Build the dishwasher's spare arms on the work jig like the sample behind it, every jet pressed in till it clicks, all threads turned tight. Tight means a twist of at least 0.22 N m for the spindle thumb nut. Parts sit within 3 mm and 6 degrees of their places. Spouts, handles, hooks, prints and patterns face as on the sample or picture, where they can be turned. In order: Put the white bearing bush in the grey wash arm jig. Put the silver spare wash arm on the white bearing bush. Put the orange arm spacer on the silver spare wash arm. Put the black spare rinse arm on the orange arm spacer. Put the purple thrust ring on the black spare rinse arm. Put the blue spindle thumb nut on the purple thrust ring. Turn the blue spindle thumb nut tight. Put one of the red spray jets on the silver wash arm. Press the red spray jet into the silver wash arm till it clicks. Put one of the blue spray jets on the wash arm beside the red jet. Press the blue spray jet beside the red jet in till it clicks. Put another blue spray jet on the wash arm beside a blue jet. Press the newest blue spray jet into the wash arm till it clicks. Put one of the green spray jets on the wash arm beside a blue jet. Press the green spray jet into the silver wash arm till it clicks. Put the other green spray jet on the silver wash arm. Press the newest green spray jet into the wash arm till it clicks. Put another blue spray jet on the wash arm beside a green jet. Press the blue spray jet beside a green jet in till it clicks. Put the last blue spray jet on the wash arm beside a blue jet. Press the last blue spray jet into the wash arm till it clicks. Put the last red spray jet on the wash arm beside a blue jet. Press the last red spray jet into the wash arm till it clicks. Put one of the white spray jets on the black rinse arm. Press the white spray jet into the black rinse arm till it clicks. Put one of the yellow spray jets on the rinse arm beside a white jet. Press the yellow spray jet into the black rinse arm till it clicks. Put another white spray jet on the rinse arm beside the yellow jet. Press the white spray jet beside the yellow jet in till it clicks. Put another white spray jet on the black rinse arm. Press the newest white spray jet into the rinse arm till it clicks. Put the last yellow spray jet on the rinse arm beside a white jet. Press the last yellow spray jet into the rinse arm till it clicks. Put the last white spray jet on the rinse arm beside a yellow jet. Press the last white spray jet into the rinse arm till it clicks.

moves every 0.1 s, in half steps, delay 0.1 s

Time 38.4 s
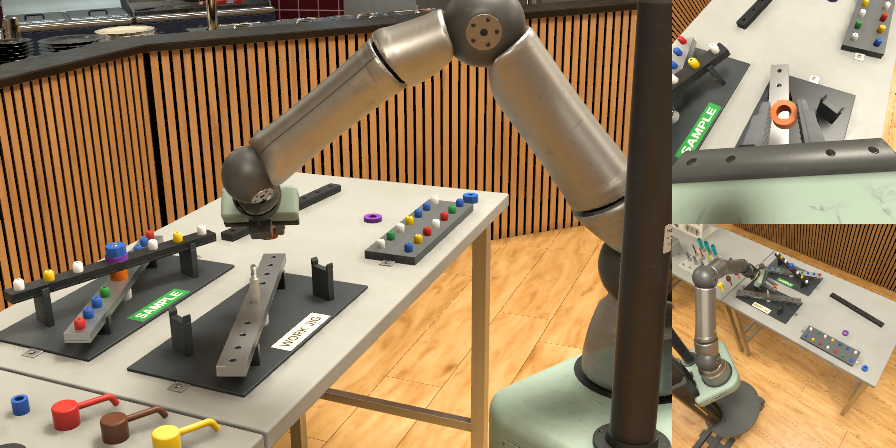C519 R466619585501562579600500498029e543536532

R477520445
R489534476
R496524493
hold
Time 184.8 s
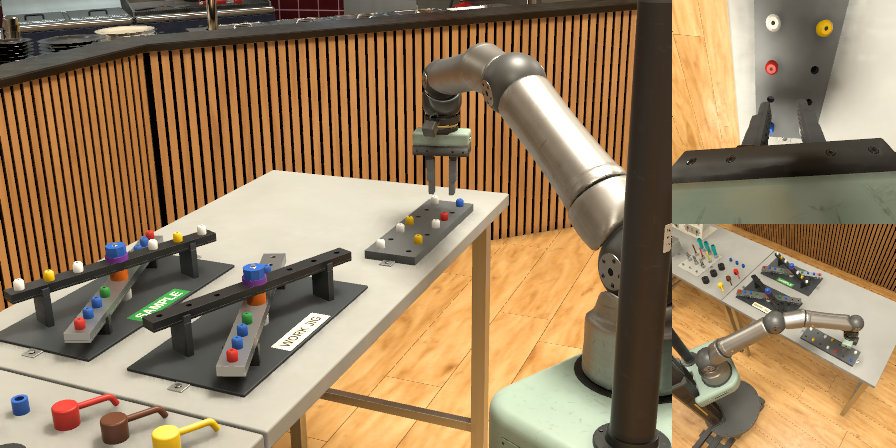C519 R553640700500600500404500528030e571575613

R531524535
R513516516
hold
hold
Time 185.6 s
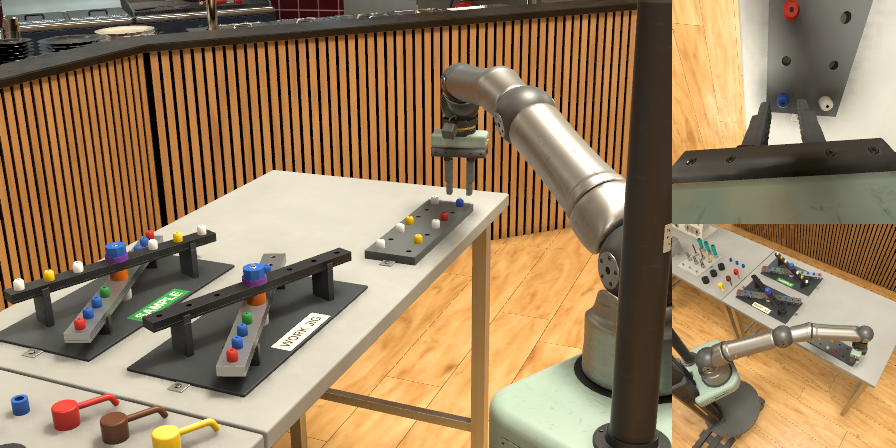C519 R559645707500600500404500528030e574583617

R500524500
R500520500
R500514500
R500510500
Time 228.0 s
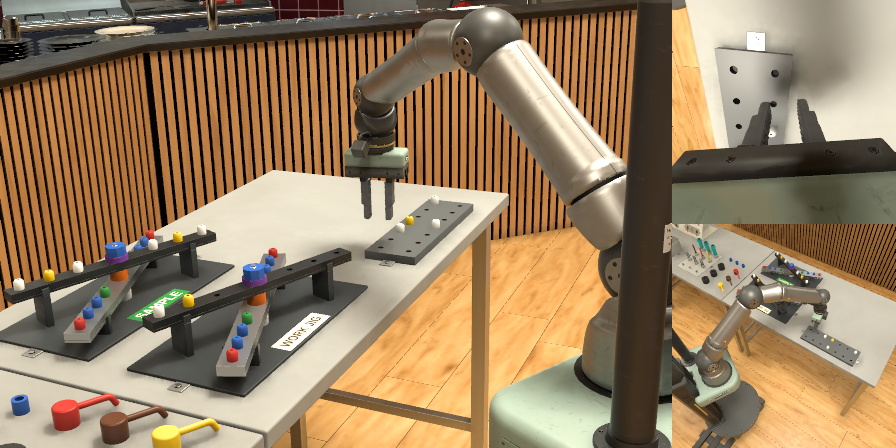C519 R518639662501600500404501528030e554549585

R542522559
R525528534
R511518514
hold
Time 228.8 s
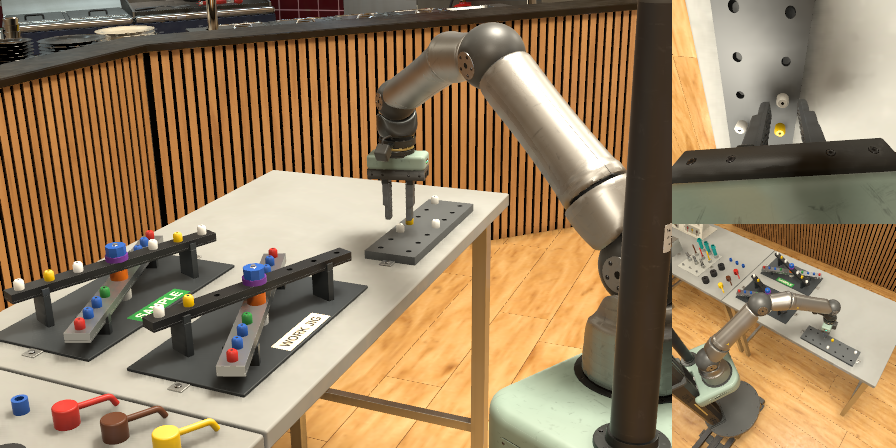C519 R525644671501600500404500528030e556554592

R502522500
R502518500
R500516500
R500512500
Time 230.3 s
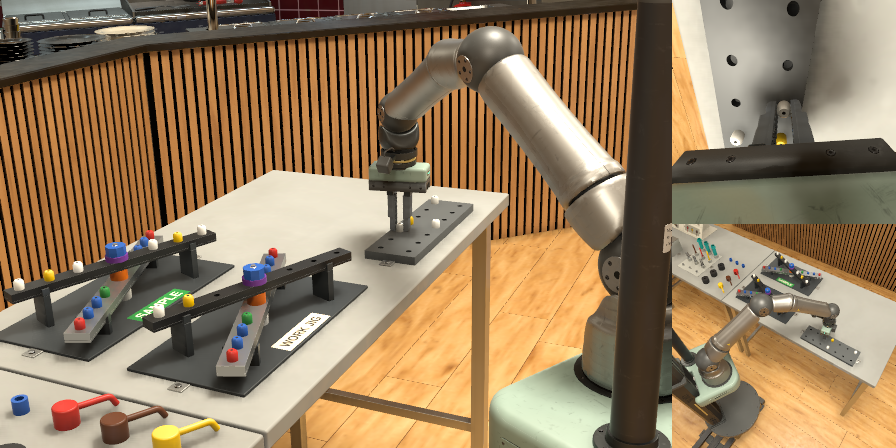C519 R526647671500600500404500528015e556554592

R475464464
R458470441
R446478423
R441480416
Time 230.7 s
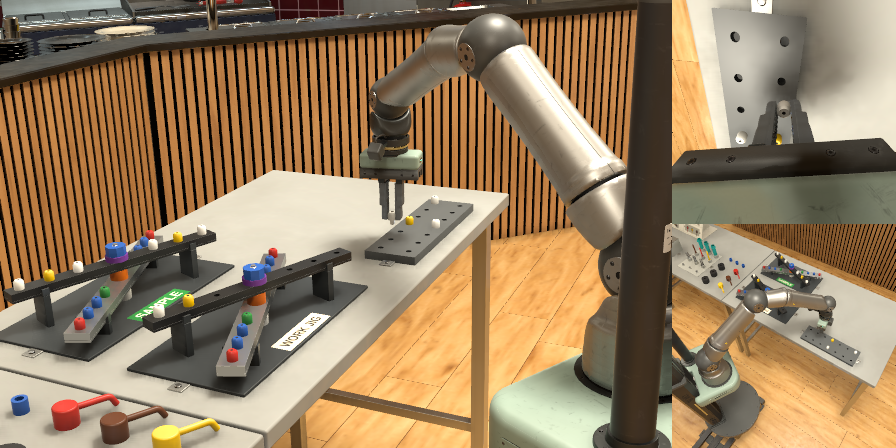C519 R518640661500600500404500528015e554547583

R441478416
R441480418
R441480416
R441480416
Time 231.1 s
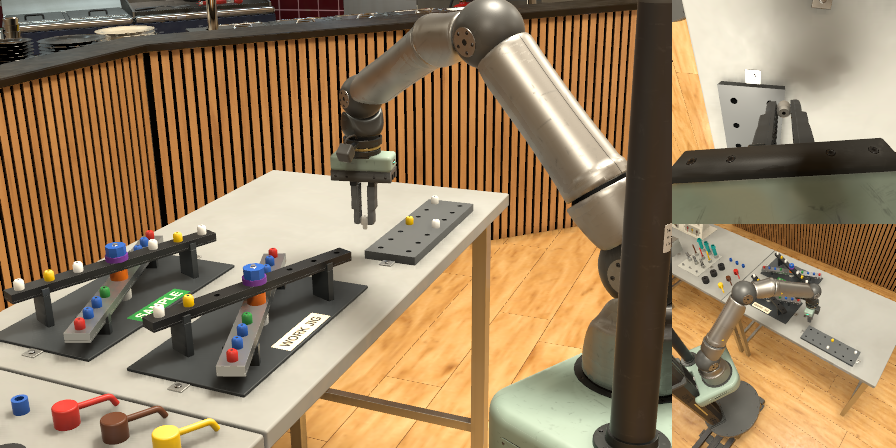C519 R505635642500600501404500528015e551541571

R441478416
R439478418
R441480418
R441480416
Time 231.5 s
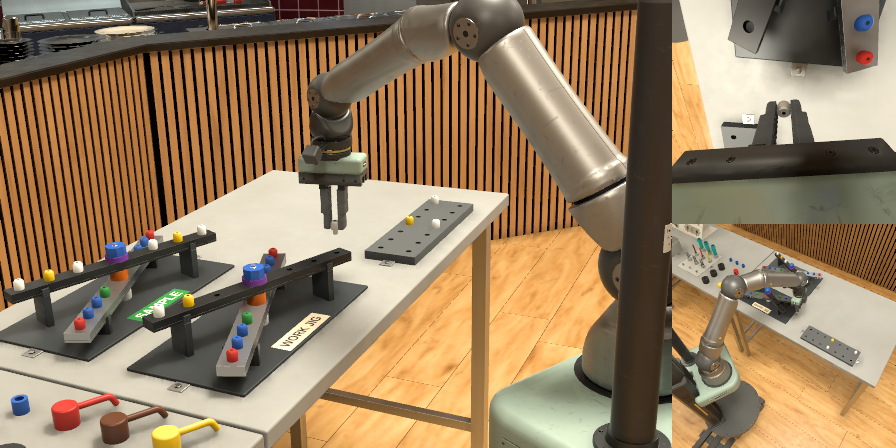C519 R491631623500600500404500528015e549538561

R441480416
R441480418
R441480418
R439480418
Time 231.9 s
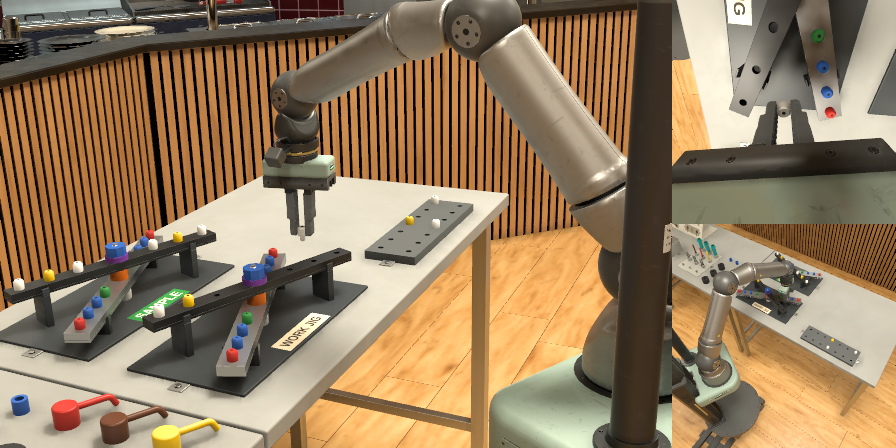C519 R478626605500600500404500528015e546537553

R439480416
R441480416
R441478416
R441480418
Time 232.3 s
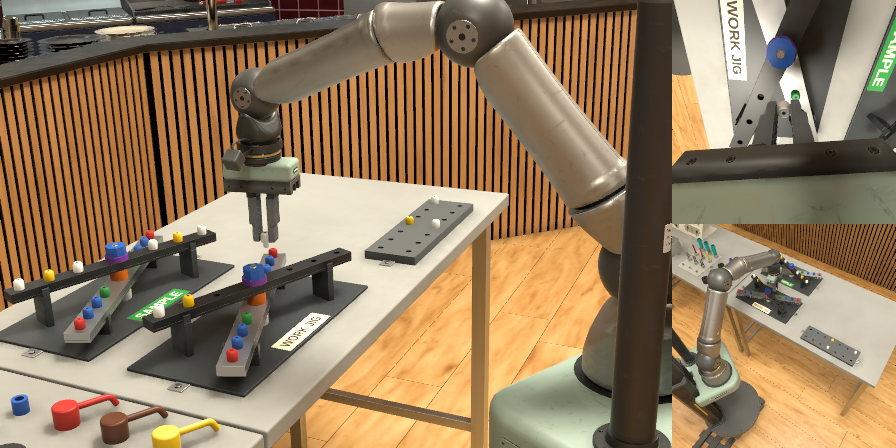C519 R464621586500600500404500528015e542538546

R441490420
R449516429
R458542441
R475550466
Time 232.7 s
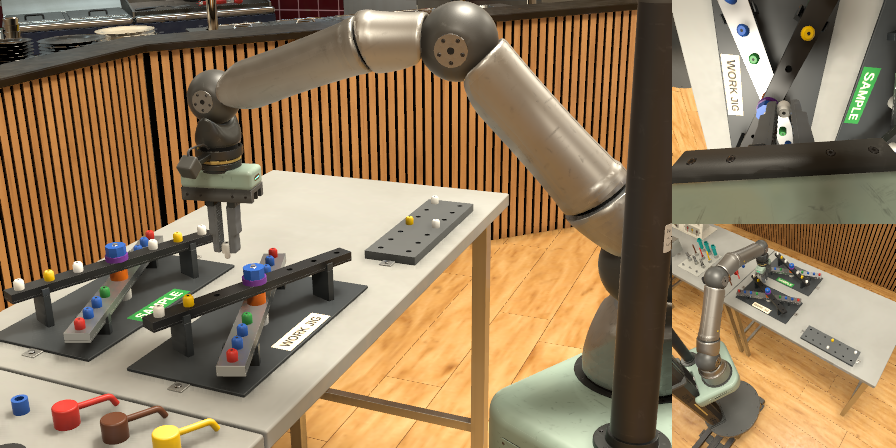C519 R451624568500600500404500528015e535543541

R491548487
R500528500
R500508500
hold
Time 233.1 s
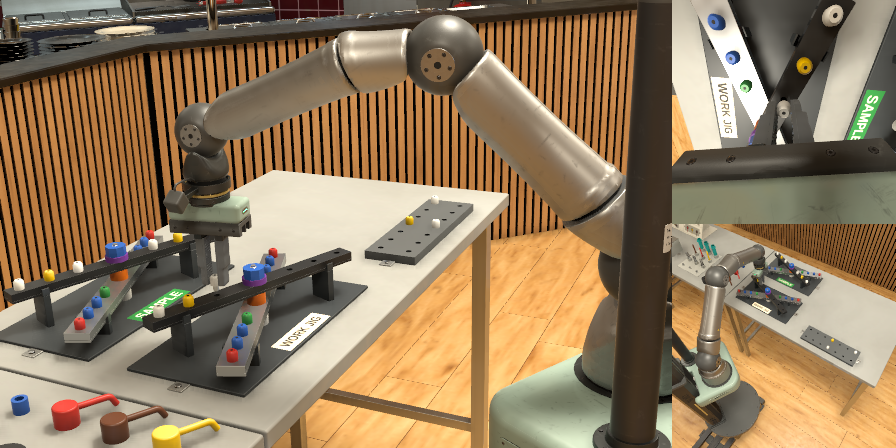C519 R450630566500600500404500528015e533545540

hold
R500504500
R500506502
R500508500
R500510500
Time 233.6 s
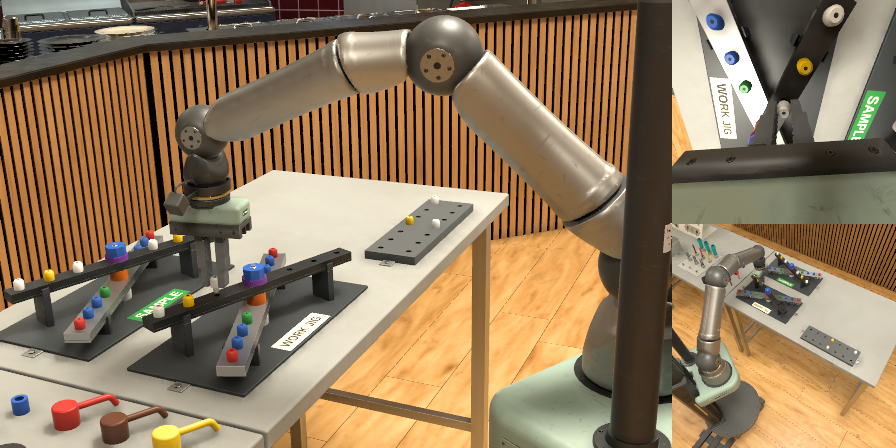C519 R450631566500600500404500528015e533545541

R500512500
R500510500
hold
hold
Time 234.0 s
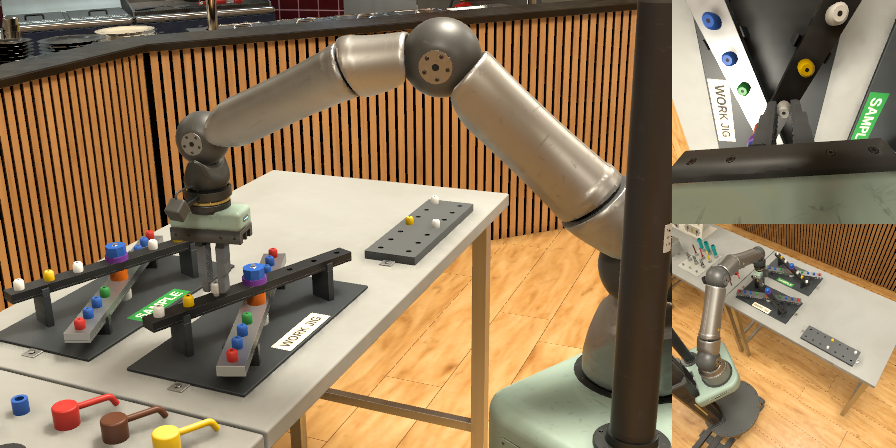C519 R450633566500600500404500528015e532545541

hold
R500504500
R500506500500500500510
hold
hold
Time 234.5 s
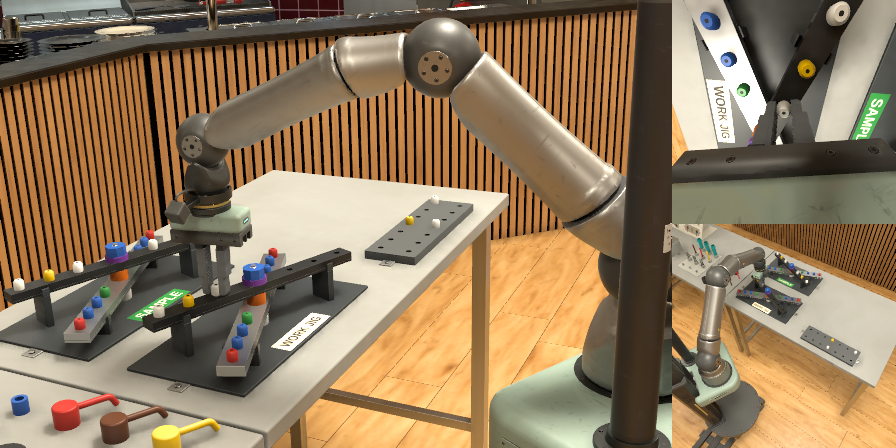C519 R450634566500600500404500528025e532545541

hold
R500498500
R500490500
R500482500
R500482500
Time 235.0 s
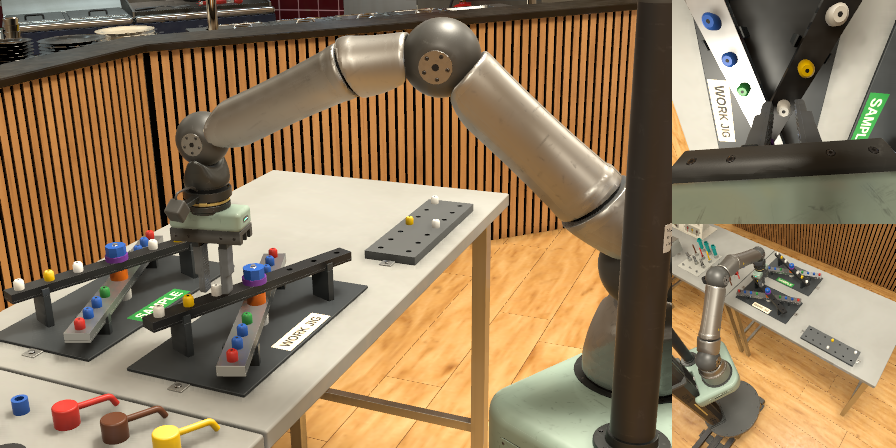C519 R450632566500600500404500528025e532545541

R500486500
R500492500
hold
hold
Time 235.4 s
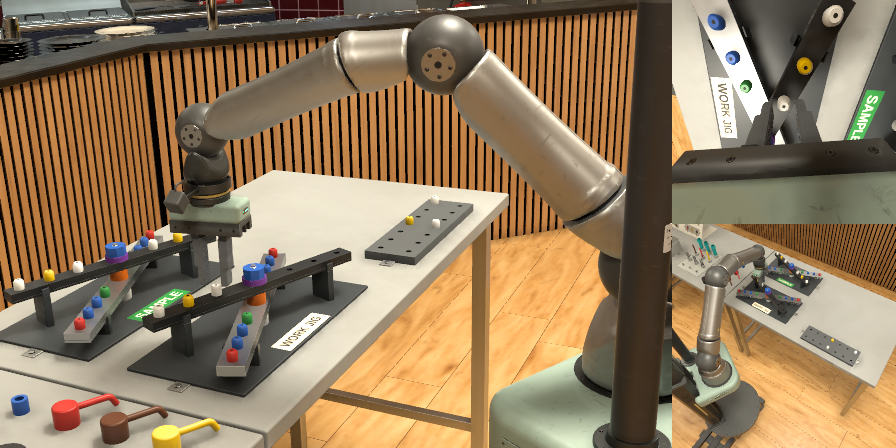C519 R450630566500600500404500528025e533544540

R500500500500500500475
R500502500
hold
hold
R500504500
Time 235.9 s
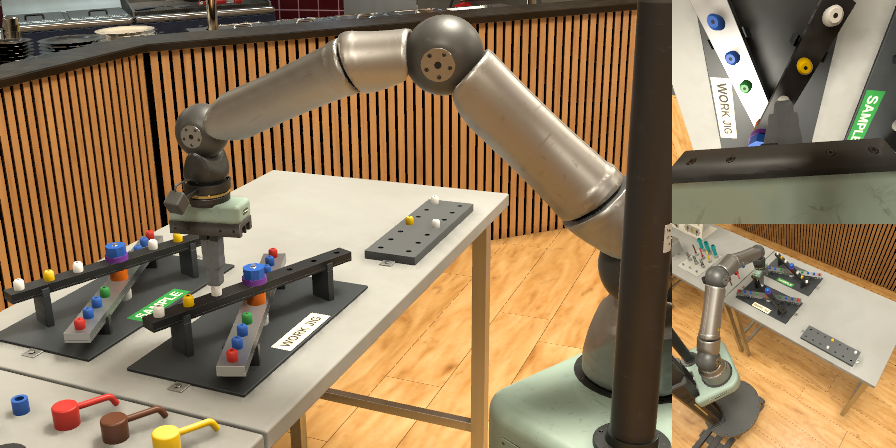C519 R450630566500600500404500528000e533545540

R500512500
R500518500
R500526500
R500530500
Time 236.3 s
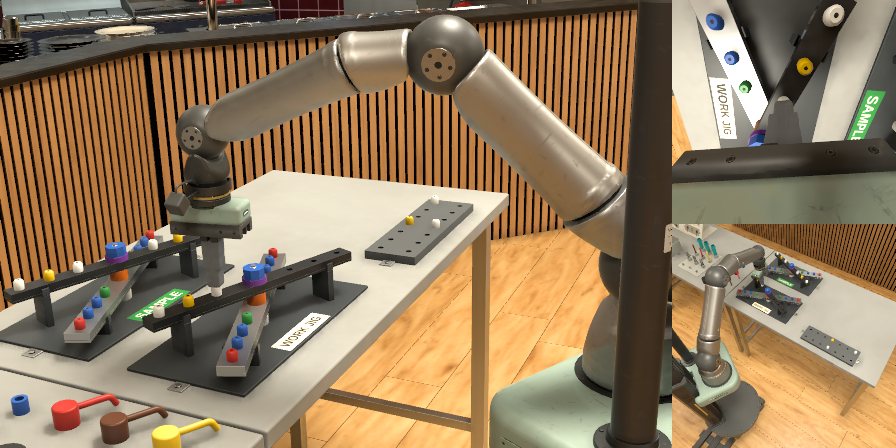C519 R450631566499600500404499528000e533545540

R500532500
R500534500
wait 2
R500516500
R500498500
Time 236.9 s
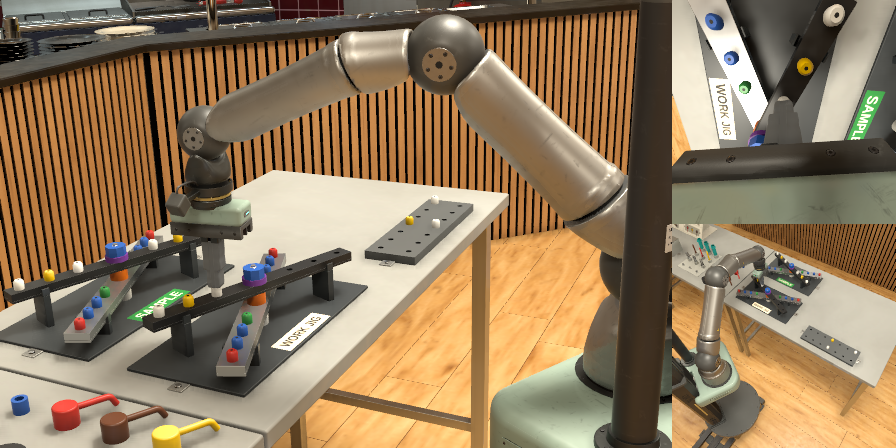C519 R450631566499600500404499528000e533545540

R500478500500500498500
R503458504500500500530
R516456519
R532466538
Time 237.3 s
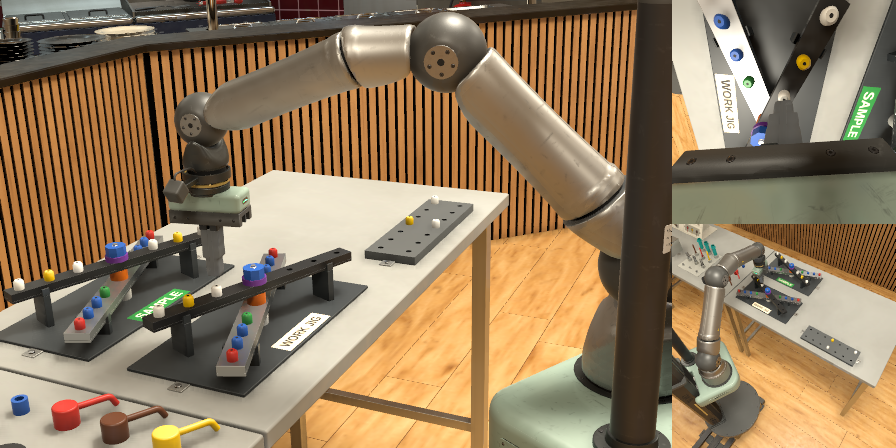C519 R453623569500600500404500528030e535543541

R551486561
R564506577e532478518
R569514582
R569514582
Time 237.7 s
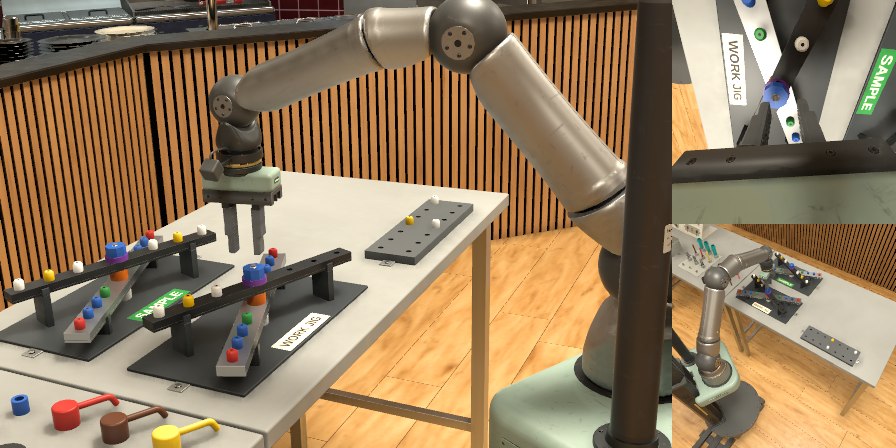C519 R465624583500600500404500528030e542538545

R570516584
R569516582
R569516582
R569514582
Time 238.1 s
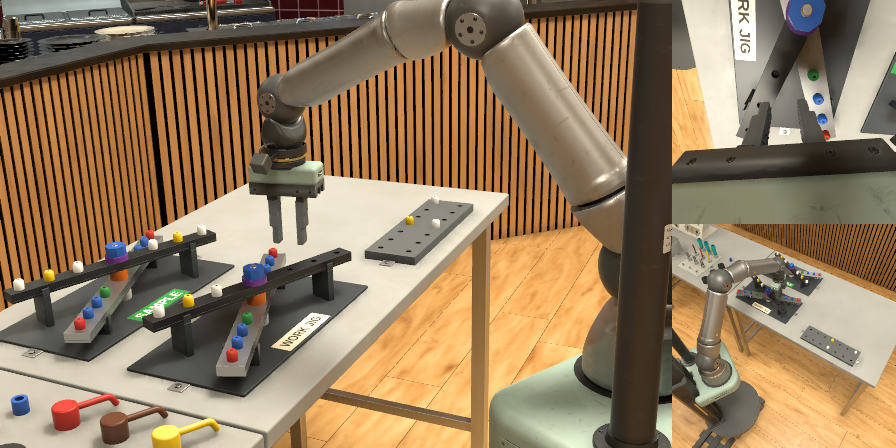C519 R481627602500600500404500528030e548535552

R569514582
R569514582
R569516582
R569516582
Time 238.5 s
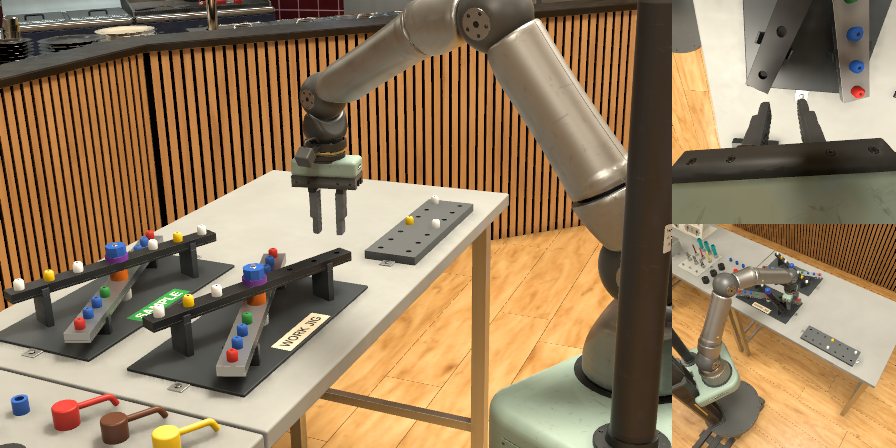C519 R498631623500600500404500528030e553535559

R570516584
R568516584
R567516582
R569514582
